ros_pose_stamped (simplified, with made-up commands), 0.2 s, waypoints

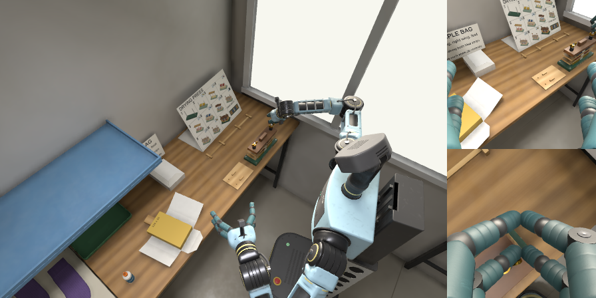R 445 -486 154, 30 -43 -85, -82 -57 0, 0, tips 19 -7 130, 19 6 130, -19 7 129, -19 -7 130. L 394 238 403, 58 -75 -33, -79 -61 -1, 112, tips 19 66 131, 19 -66 131, -19 -66 131, -19 66 131. Base. Camera 260 596 1231, 26 -56 -78, -92 -40 -1
right_pose: {position: {x: 0.4446, y: -0.4864, z: 0.1539}, orientation: {x: 0.853, y: -0.443, z: 0.244, w: 0.127}}
right_gripper: {position: 0.0000}
right_thumb: {thumb_x: 0.0187, thumb_y: -0.0072, thumb_z: 0.1303}
right_index: {index_x: 0.0186, index_y: 0.0060, index_z: 0.1301}
right_middle: {middle_x: -0.0186, middle_y: 0.0069, middle_z: 0.1294}
right_ring: {ring_x: -0.0186, ring_y: -0.0072, ring_z: 0.1304}
left_pose: {position: {x: 0.3944, y: 0.2376, z: 0.4034}, orientation: {x: 0.728, y: -0.364, z: 0.523, w: 0.253}}
left_gripper: {position: 0.1117}
left_thumb: {thumb_x: 0.0186, thumb_y: 0.0661, thumb_z: 0.1310}
left_index: {index_x: 0.0186, index_y: -0.0661, index_z: 0.1310}
left_middle: {middle_x: -0.0186, middle_y: -0.0661, middle_z: 0.1310}
left_ring: {ring_x: -0.0186, ring_y: 0.0662, ring_z: 0.1310}
base: {forward: 0.0000, left: 0.0000, turn_left: 0.000}

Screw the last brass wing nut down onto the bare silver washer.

right_pose: {position: {x: 0.4537, y: -0.4575, z: 0.1774}, orientation: {x: 0.852, y: -0.445, z: 0.243, w: 0.131}}
right_thumb: {thumb_x: 0.0187, thumb_y: -0.0058, thumb_z: 0.1297}
right_index: {index_x: 0.0186, index_y: 0.0020, index_z: 0.1289}
right_middle: {middle_x: -0.0186, middle_y: 0.0049, middle_z: 0.1294}
right_ring: {ring_x: -0.0186, ring_y: -0.0028, ring_z: 0.1286}
left_pose: {position: {x: 0.3941, y: 0.2381, z: 0.4033}, orientation: {x: 0.727, y: -0.368, z: 0.522, w: 0.255}}
base: {forward: -0.0006, left: -0.0005, turn_left: 0.000}
